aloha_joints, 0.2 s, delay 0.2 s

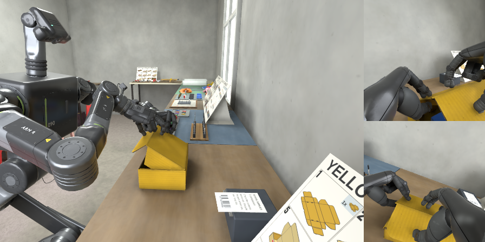R joints 80 19 -68 126 32 -101 95, 457 38 150, 19 33 -92, 98 -6 18, 56, tips 16 11 124, 24 82 125, 6 82 125, -10 40 66, -22 39 59. L joints 47 60 -49 123 31 -18 73, 508 102 133, 29 -76 -58, -83 10 -55, 9, tips 12 -26 124, 23 -47 125, 6 -53 126, -10 -43 56, -22 -42 51. Torso joints 191. Base. Camera 644 -730 421, -9 96 -28, 100 10 0
[0.820, 1.042, -0.860, 2.151, 0.535, -0.322, 1.282, 0.10, 0.012, -0.026, 0.124, 0.023, -0.047, 0.125, 0.006, -0.053, 0.126, -0.010, -0.043, 0.056, -0.022, -0.042, 0.051, 1.402, 0.332, -1.181, 2.195, 0.565, -1.756, 1.655, 0.59, 0.016, 0.011, 0.124, 0.024, 0.082, 0.125, 0.006, 0.082, 0.125, -0.010, 0.040, 0.066, -0.022, 0.039, 0.059, 0.191, 0.000, 0.000, 0.000]

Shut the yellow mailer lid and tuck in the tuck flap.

[1.288, 1.166, -1.296, 2.021, 1.065, -0.246, 0.992, 0.31, 0.015, -0.022, 0.124, 0.024, -0.068, 0.125, 0.006, -0.067, 0.125, -0.010, -0.041, 0.061, -0.021, -0.040, 0.056, 1.396, 0.338, -1.191, 2.202, 0.542, -1.747, 1.657, 0.59, 0.015, 0.012, 0.124, 0.024, 0.082, 0.125, 0.007, 0.082, 0.125, -0.010, 0.040, 0.066, -0.021, 0.039, 0.059, 0.191, 0.000, 0.000, 0.000]
